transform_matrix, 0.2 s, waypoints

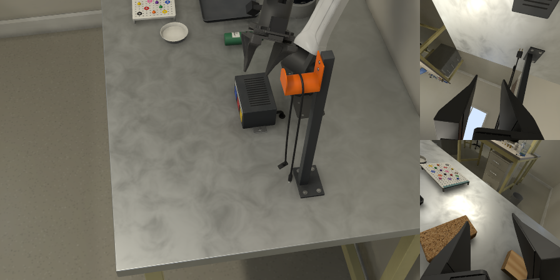R 289 -370 119, 80 48 -35, 60 -63 50, 75. L 214 434 231, 31 56 -77, -95 16 -27, 43. Camera 419 1267 1118, -7 -60 -80, -99 15 -2
right matrix: -0.019 0.596 0.803 0.289 0.607 -0.631 0.483 -0.370 0.794 0.497 -0.350 0.119; gripper: 0.075
left matrix: 0.028 -0.949 0.313 0.214 -0.812 0.161 0.562 0.434 -0.583 -0.269 -0.766 0.231; gripper: 0.043

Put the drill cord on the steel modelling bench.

left matrix: -0.032 -0.947 0.320 0.201 -0.735 0.239 0.635 0.448 -0.678 -0.215 -0.703 0.245; gripper: 0.037
